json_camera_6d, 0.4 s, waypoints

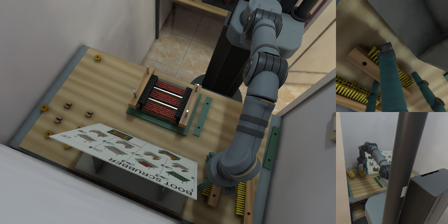R 159 239 788, -5 40 91, -93 -36 11, 104. Base. Camera 838, 5 -41 -91
{"arm": {"position": [0.159, 0.239, 0.788], "rotation": [-0.376, 0.841, -0.390, -0.925, -0.365, 0.105], "gripper": 0.104}, "base": [0.000, 0.000, 0.000]}

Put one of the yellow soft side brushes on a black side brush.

{"arm": {"position": [0.161, 0.240, 0.787], "rotation": [-0.377, 0.839, -0.392, -0.925, -0.366, 0.106], "gripper": 0.104}, "base": [0.000, 0.000, 0.000]}
